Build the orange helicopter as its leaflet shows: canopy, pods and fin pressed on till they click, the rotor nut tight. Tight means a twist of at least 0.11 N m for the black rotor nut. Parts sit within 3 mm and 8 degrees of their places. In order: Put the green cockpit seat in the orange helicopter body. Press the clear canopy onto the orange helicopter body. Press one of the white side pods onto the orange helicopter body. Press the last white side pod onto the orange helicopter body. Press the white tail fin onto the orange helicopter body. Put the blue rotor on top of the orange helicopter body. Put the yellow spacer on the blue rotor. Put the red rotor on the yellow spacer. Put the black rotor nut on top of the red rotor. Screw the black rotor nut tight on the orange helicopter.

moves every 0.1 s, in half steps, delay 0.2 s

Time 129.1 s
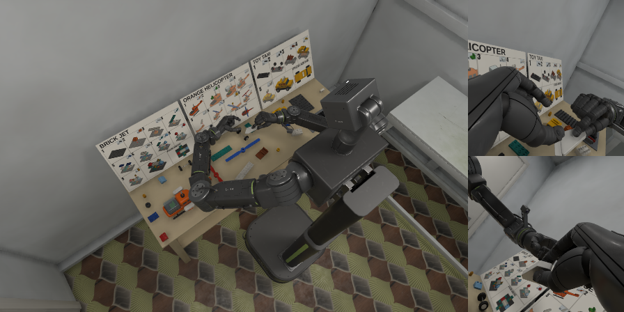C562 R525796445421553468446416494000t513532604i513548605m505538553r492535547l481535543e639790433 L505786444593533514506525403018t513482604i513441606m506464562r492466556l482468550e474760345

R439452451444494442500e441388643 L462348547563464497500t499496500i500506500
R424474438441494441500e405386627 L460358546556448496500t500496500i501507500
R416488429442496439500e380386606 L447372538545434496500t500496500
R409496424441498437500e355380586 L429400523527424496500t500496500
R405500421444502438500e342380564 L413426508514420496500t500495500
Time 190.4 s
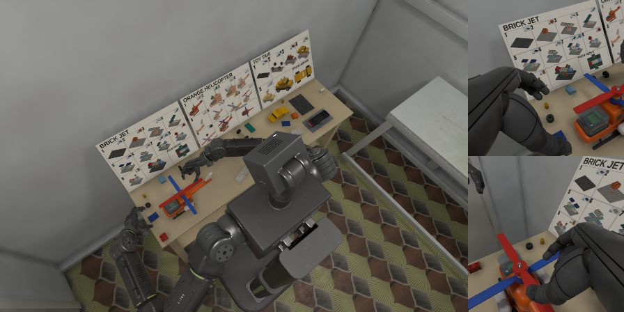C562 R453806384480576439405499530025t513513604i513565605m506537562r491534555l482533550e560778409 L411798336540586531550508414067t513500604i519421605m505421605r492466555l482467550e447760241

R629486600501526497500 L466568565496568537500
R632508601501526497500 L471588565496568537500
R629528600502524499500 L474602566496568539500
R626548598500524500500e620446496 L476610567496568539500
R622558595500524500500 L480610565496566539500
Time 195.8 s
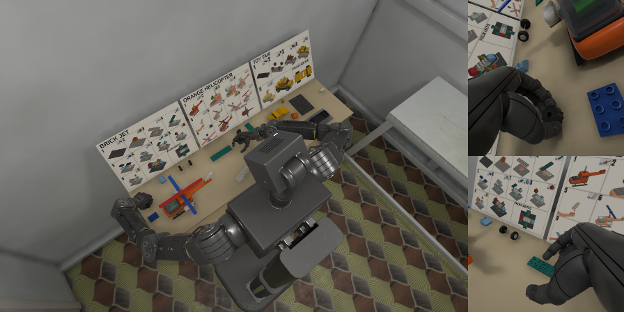C562 R506815427460577451423500564025t513513604i513565605m506537562r491534555l482533550e611760412 L397849365500600500448500415018t513477604i520447605m505446605r492467549l482466544e432775302

R441504435498512501500t500503500i500497500m499500500r500500501l501500500 L504420498498498501500
R420504414498516501500t500504499i500495499r500501500l501500500 L507402501495496503500
R405502403499520503500t499500500i499501500m500500501r500500501l500500501 L512378506488490503500
R399502399501522502500 L516356510483486506500r500499499e455444451
R401502403501522502500 L518340516478484506500e437414461
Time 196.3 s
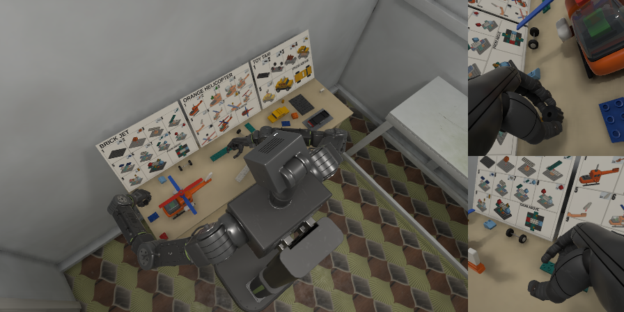C562 R497816417457577453427501568016t513519604i513559605m505536562r492534555l483533550e607767409 L397837365499600498449498414018t513477604i520447605m505446605r492466548l482465543e431774295

R409502410501522502500 L521332517477482507500e427388473
R427502426501518502500 L525332515474482506500e428374488
R445500444501514502500 L524332513475480508500e436372501
R468498464 L528332513476474509500e447376510
R484498481500504500500 L535334514475466512500e458380518
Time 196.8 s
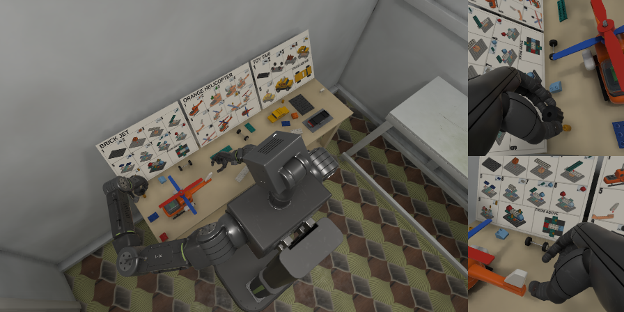C562 R479817400450577459436500577018t512518604i512561605m505536562r492534556l482533550e592786394 L400807368494599484458483411018t513477604i520447605m505446605r492465547l482465543e420758287

L548348517476454520500e466386527
L562366519480440527500e475398527
L577394517490430531500e483412526
L586424514503426530500e489418523
L595458508517424527500e493428512
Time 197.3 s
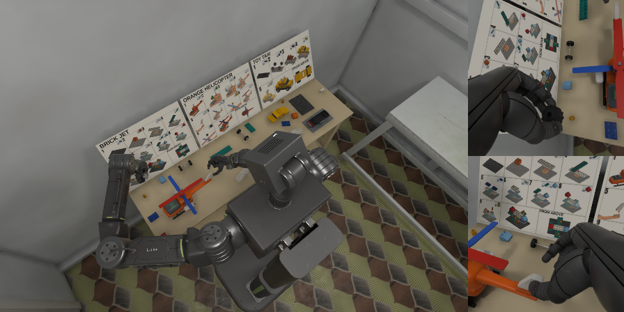C562 R475817397449576460438500579018t512518604i512561605m505536562r492534556l482533550e588790389 L408778371489594467487465407018t513477604i520447605m505447605r492465547l482465543e411736290

L598496502527426520500e495444509
L595546495535434512500e497466504
L588594489538446502500e501492506
R502500499 L580626486539456495500e503528505
L575642485538462491500
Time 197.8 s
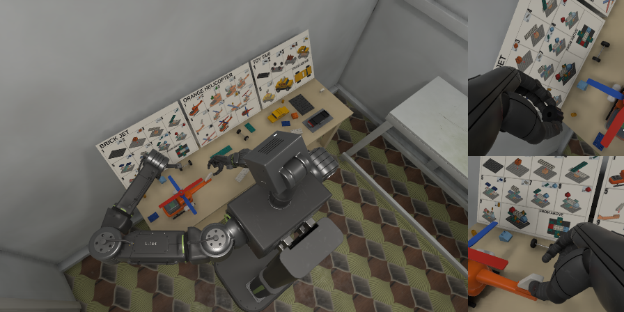C562 R476817397449576460438500579018t512518604i512561605m505536562r492534556l482533550e588790389 L425775373489596473537479409018t513477604i520447605m505447605r492465547l482465543e410723293

L572644484537466489500
L566638484532468489500
L551616487525476492500
L534590493517484494500t502478492i499510497m499509496r499499500e513560514
L518558496
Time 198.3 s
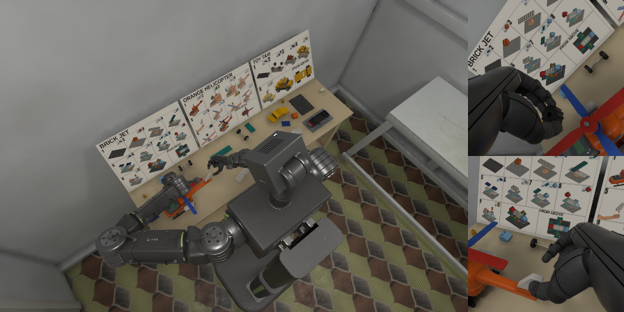C562 R475817397449577460438500579018t512518604i512561605m505536562r492534556l482533550e588790389 L439802371498600494558497418018t513477604i520447605m505447605r492465547l482465543e411733294

L510530498
hold
hold
hold
hold
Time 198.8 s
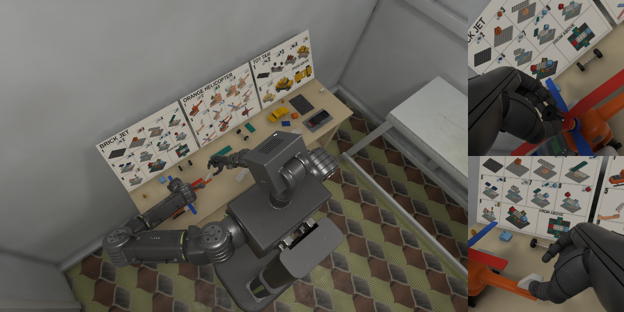C562 R476817397449577460438500579018t512518604i512561605m505536562r492534556l482533550e588790389 L442811370500600500562500421017t513476604i521447605m504446605r491464547l482465543e412740295

hold
hold
R504500500
hold
hold
Lt501480493i497511496m500510496
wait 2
R497516493
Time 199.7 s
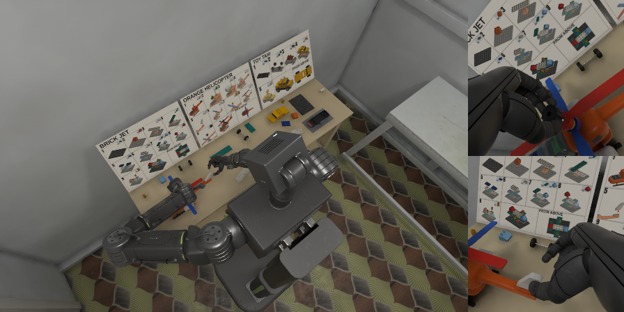C562 R476817397449577460438500579018t512518604i512561605m505536562r492534556l482533550e588790389 L442811370500600500562500421018t513476604i521447605m504446605r491464547l482465543e412740295

R491534486
R489544481503502501500
R490544483
R492530488
R497518493500500500500
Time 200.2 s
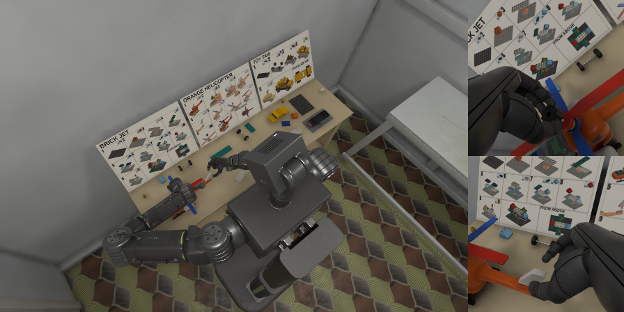C562 R475821396449577460438500579018t512518604i512561605m505536562r492534556l482533550e587791387 L442811370500600500562500421018t513476604i519447605m504446605r491464547l482465543e412740295

hold
Rt500502500i500498500
Rt500504500i500496500
hold
Ri500496500
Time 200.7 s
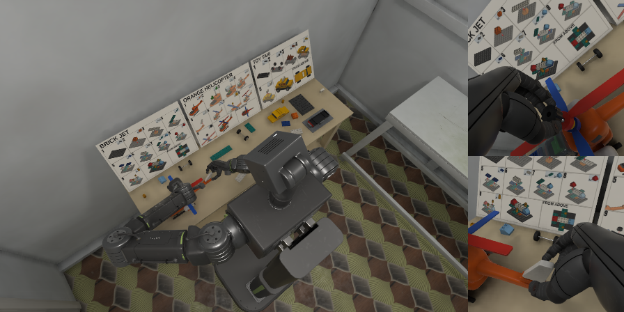C562 R473825394449577461439500579017t512518604i512560605m505536562r492534556l482533550e586792384 L442811370500600500562500421018t513476604i519447605m504446605r491464547l482465543e412740295

Rt500503500i500496500
Ri500496500
Rt500503500i500496500
Rt500503500i500496500
Ri501496500
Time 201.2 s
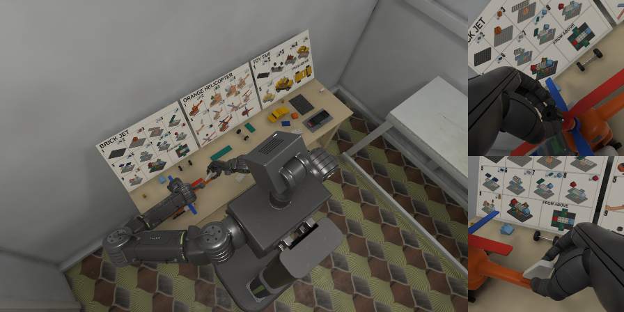C562 R473825394449577461439500579010t513523604i513555605m505536562r492534556l482533550e586792384 L442811370500600500562500421018t513476604i519447605m504446605r491464547l482465543e412740295

Rt500503500i501495500
Rt500503500i501495500
Ri500495500
Rt500503501i500495500
Rt500503501i500500499
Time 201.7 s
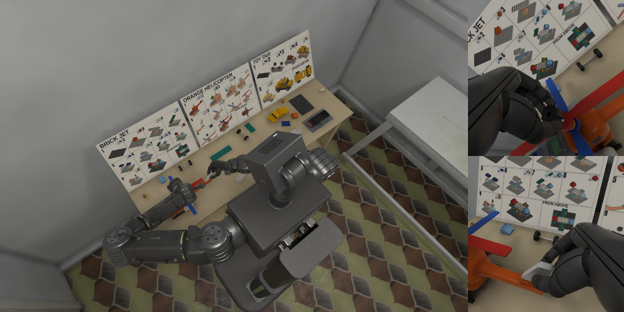C562 R473825394449577461439500579003t513527604i514549606m505536562r492534556l482533550e586792384 L442811370500600500562500421018t513476604i519447605m504446605r491464547l482465543e412740295

Rt500502499i501496498l500500499
Rt501507497i502491497m500500498r500500498l500500498 Lt500480493i499512496m501510496
Rt501511495i502487495m500500497l501500498
Rr500500497l501500498
Rt501511496m500500497l501501498
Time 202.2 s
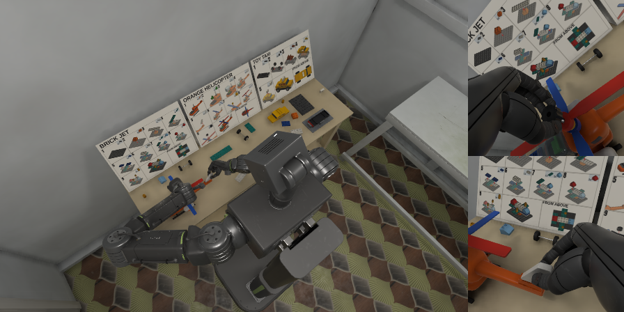C562 R473825394449577461439500579001t513529604i514547605m505537562r492534555l482533550e586792384 L442811370500600500562500421018t513476604i520447605m504446605r491464547l482465543e412740295

Ri502489496m500500497r500500498
Rr500500498l500500498
Rm500500497r500500498l500500498 Lt504480493i497510496
hold
Rm500500497r500500498l500500498
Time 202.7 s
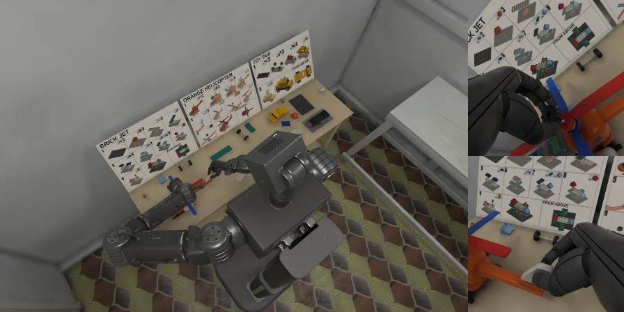C562 R473825394449577461439500579000t513529604i514546605m505537557r492534552l482534547e586792384 L442811370500600500562500421017t511476604i521448605m506446605r491464547l482465543e412740295

hold
hold
Rm500501498r500501498l500501499 L502504499501500502500
L502508499502500504500
L502512499503500505500
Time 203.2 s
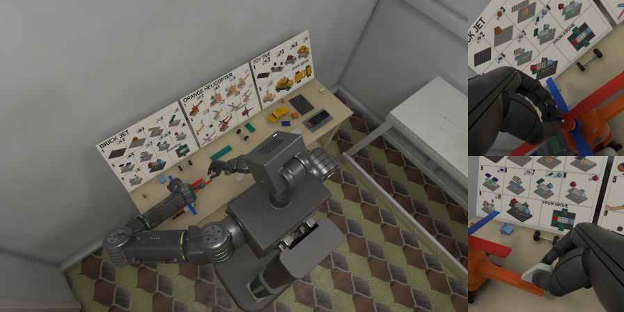C562 R473825394449577461439500579000t513529604i514545605m506537554r492533549l482533544e586792384 L442811370500600500562500421018t512477604i520447605m506446605r491464547l482465543e412740295

L502514499503500505500t504479493
L502514499503500505500
L502512499
L502512499
L502510499
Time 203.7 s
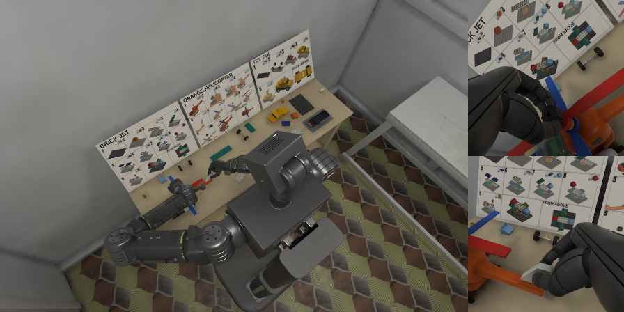C562 R473825394449577461439500579000t513529604i514545605m506538553r492534548l482534543e586792384 L442814370497600501562503421018t513477604i520447605m506446605r491464547l482465543e413742296

L502508499
hold
L502502499
hold
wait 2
Le508524485
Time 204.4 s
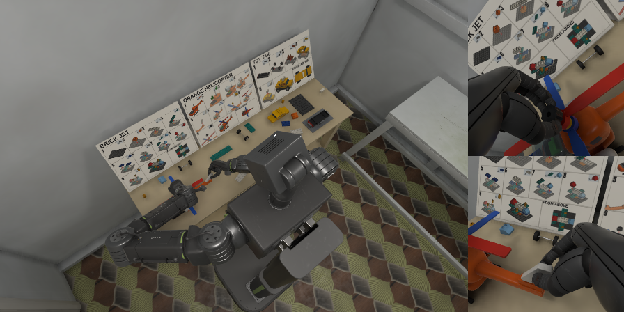C562 R473825394449577461439500579000t513529604i514546605m506538553r492534548l482534543e586792384 L442815370497600502562503421018t513477604i520447605m506446605r491464547l482465543e413743296

Le516544468
R502498499 Le525564455
Le531570452
Le537572452
Le542572453
Le547574455
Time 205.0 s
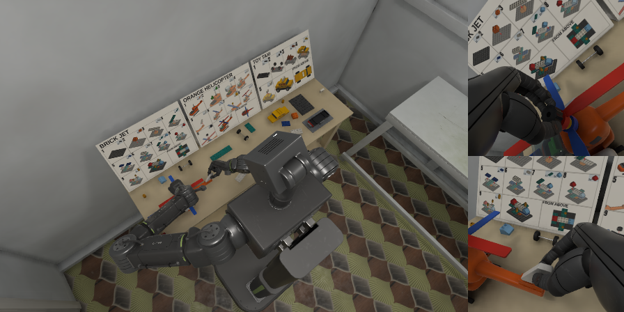C562 R473825394449577461439500579000t513529604i514546605m506538553r492534548l482534543e586792385 L442815370497600502562503421018t513477604i519447605m506446605r491464547l482465543e416751291

Le553576457
L502500499e561578460
Le569580463
L499500498e565570469
Le548548480
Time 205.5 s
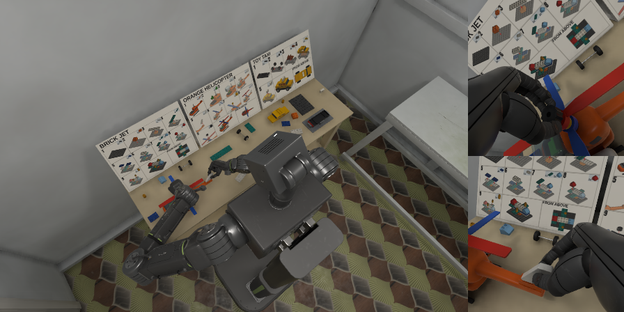C562 R474825394449577461439500579000t513529604i514546605m506538553r492534548l482534543e586792385 L442815371497600502561503421018t513477604i519447605m506446605r491464547l482465543e425765283

hold
R502498499
hold
hold
hold
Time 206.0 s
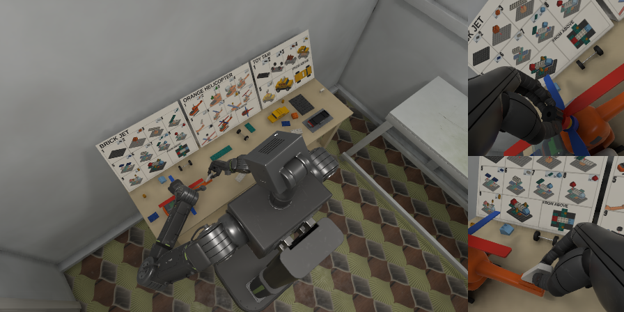C562 R474825394449577461439500579000t513529604i514546605m506538553r492534548l482534543e586792384 L442815371497600502561503421018t513477604i519447605m506446605r491464547l482465543e433773279

L504500498498538501500
L504500498498578501500
L504500498496610502500
L505502496496624502500
Rt503512496r500501499l500501499 L503502496496628502500
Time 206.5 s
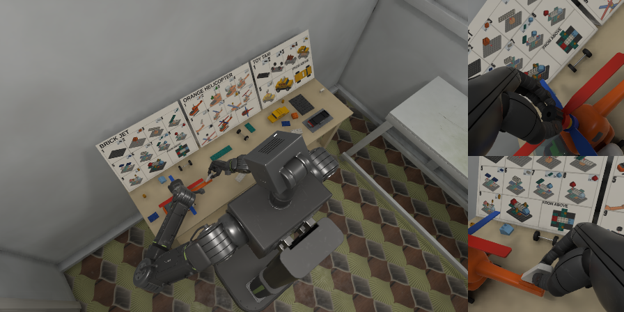C562 R474825394449577461439500579000t513529604i514545605m506538553r492534548l482534543e586792384 L442816371496600501543502410018t513477604i519447605m506446605r491464547l482465543e431771277

L502500495498630501500
L498500496497630499500
L497500499497630499500
L497498499497630499500m499510496
L500498500499630498500
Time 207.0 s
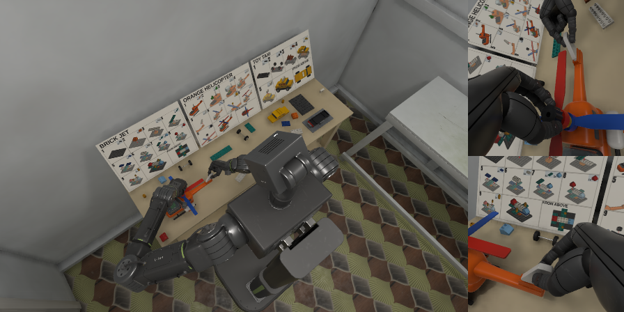C562 R474825394449577461439500579000t513529604i514545605m506538553r492535547l482535543e586792384 L442816370496600500460498409018t514477604i519447605m505447605r491464547l482465543e420755278

L502498499499632498500
L502498499497626499500e497508592
L502498499497594499500
L502498499497556499500
hold
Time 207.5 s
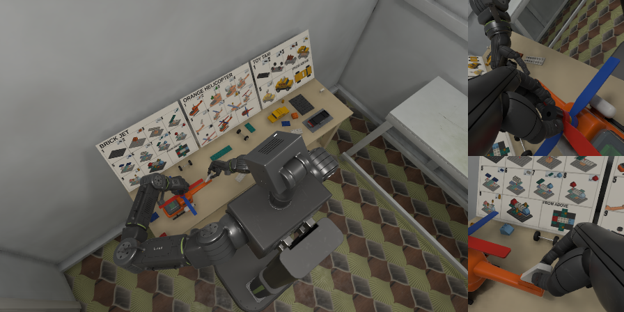C562 R473825394449577461439500579000t513529604i514545605m506538553r492535547l482535543e586792384 L442816370496600502405497469018t515477604i519446605m504447605r491464547l482465543e418755291

L504500498500510500500t499479493i499511497
hold
hold
hold
L502498499t500484495i499508498m500507497e495492504
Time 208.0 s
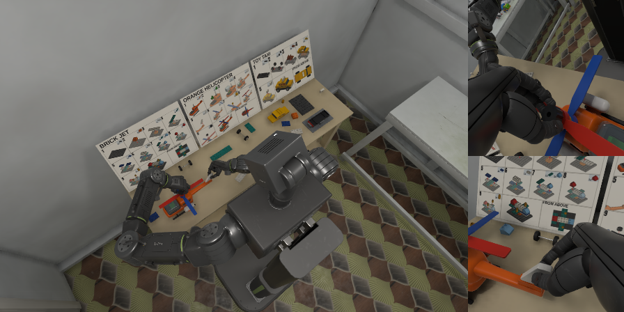C562 R473825394449577461439500579000t514529604i514545605m506538553r492535547l482535543e586792384 L442816370497600502401498486018t514477604i520447605m504447605r491464547l482465543e418755297

L502496499t500494498i500502499m500502499e494488505
Lt500501500i500499500m500499500
L502494499500492500500t500501500i500499500m500499500
L502494499500454500500t500502500i500498500m500498500
L503496501502408499500t500502500i500498500m500498500
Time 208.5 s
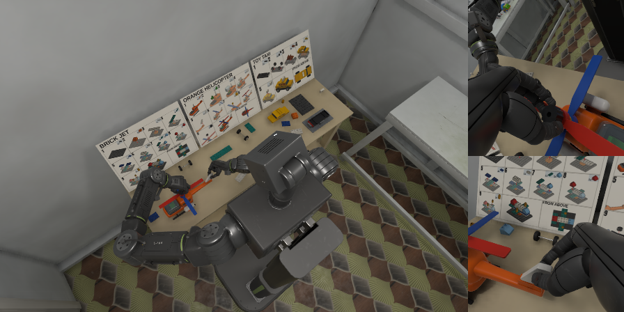C562 R473825394449577461439500579000t514529604i514545605m506538553r492535547l482535543e586792384 L442815370497600502401497486021t514479604i520445605m504445605r491464547l482465543e417753297

L502498499504372498500t500505500i500494500m500494500r500501501l500500501
L502498499506354499500t499510500i500489500m500489500
L504498498507348497500i500489500m501489500r500502505l500501503
L507496501509350496500r500501504l501502505
L508494503511350495500
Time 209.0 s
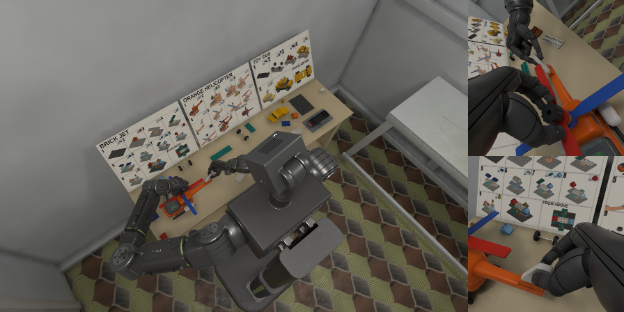C562 R474825394449577461439500579000t513529604i514545605m506538553r492535547l482535543e586792385 L441816370495600499431496428037t513486604i520436605m504437605r491465548l481465543e417752286

Rt501512496r499501500 L507492506513348498500r500499503l500500502
L501492506513342498500r500499503l500500501e547582497
L498490505513344500500r500500502l500500501e551592524
L497490504512378501500e543574530
Lr500501501l500500501
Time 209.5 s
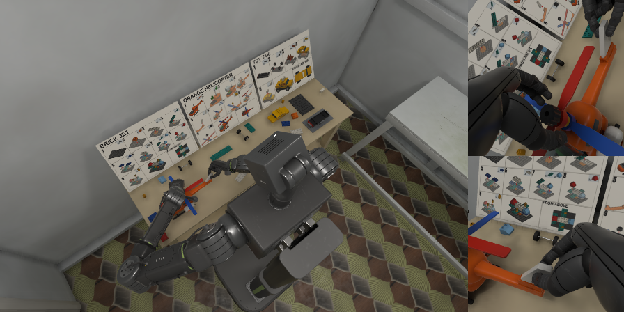C562 R473825394449577461439500579000t513529604i514545605m506538553r491536547l482535543e586792385 L442816370498600498523499403046t513490604i520432605m505432605r491465554l482467548e422758277

hold
L500498500502486504500l501500501
Lr500500501
hold
hold
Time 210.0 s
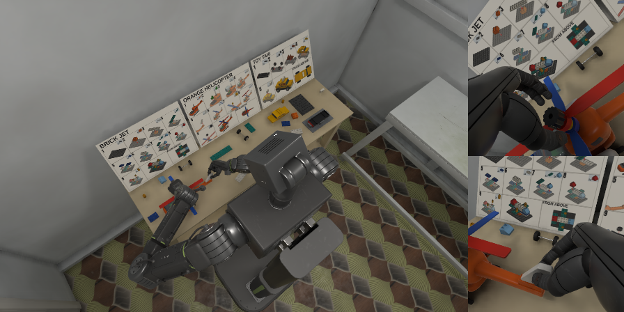C562 R473825394449577461439500579000t513529604i514545605m506538553r491536547l482535543e586792384 L442815370497600502561503421046t513490604i520432605m505432605r491466555l482467549e427768281

L502502499
L502504499t500497500i500503500m500503500
Lt500495500i500505500m500505500
Lt500495500i500505500
Lt500496500i500505500m500505500
Lt500496500i500505500m500505500
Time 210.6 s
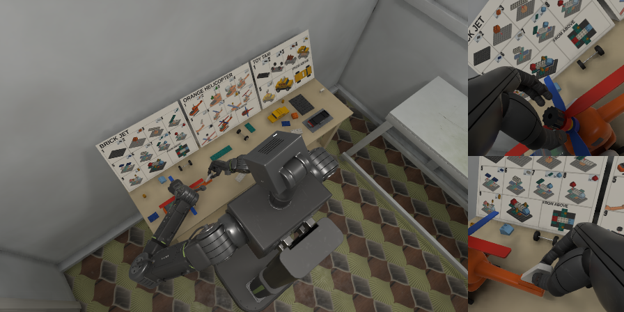C562 R474825394449577461439500579000t513529604i514545605m506538553r491536547l482535543e586792384 L441815370497600502562503421041t513488604i520434605m505434605r491466556l482467550e428768281

Lt500496500i500505500m500505500
Lt499496500i500505500m500505500
Lt499496500i500505500m500505500
Lt500496500i500505500m500505500
Lt500501500i500505500m500505500
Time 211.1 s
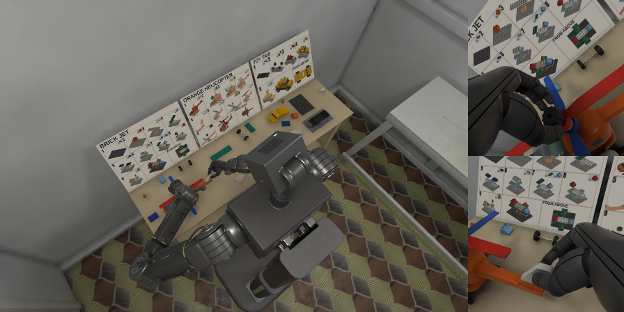C562 R474825394449577461439500579000t513529604i514545605m506538553r491536547l482535543e586792384 L442816371497600502562503421028t513482604i520442605m505442605r491466556l482467550e428768281

Li500505500m500505500
Li500505500m501500500
L504500498500508500500i500506500m500499500
L504500498498548501500t500494499i499503499m500503499
L505500497496592502500t501485497i498506497m499507497r500500498l500500498
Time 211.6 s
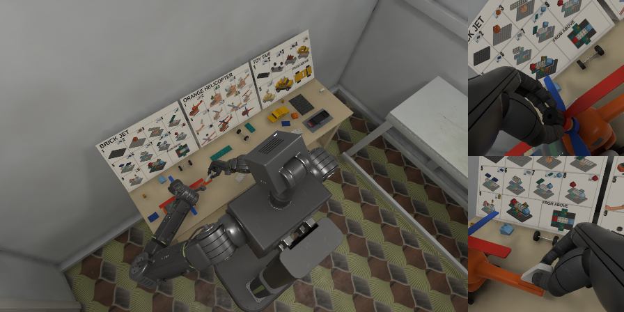C562 R473825394449577461439500579000t513529604i514545605m506538553r491536547l482535543e586792385 L441815371497600502562503421022t513483605i520448606m505447605r491466556l482467550e428768281

L505500496495630503500t501480495i498507496m499509496
L502498495496646500500t501480494i498509496m500509496r500500497
L499498494496652500500t501480494i498510496m500510496l501500498
L496496497498650501500t501480494r500500498
L493496499500650500500t500480494m499511496r500500498l501500498
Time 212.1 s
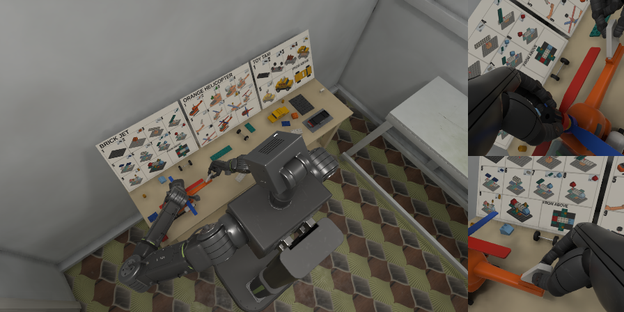C562 R474825394449577461439500579000t513529604i514545605m506538553r491536547l482535543e586792384 L443816370496600499509500400018t513479604i520450605m505448605r491466554l482467548e421758278

L494496501500652500500r500500498l500500498
L496494502499654498500
L499494503498652496500t498484495i499509497m500509496r500500498
L501494502498618496500t499494499i500504499m500504499r500499500
L503492501t500501500i500499500m501500500r500500501l500500501
